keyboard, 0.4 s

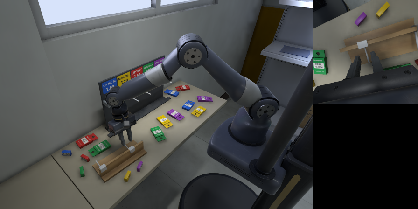R -123 651 602, 13 98 -14, -73 0 -68, 28. Base. Camera 737, 1 59 80, 100 -2 0

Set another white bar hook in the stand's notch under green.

> f35 s1
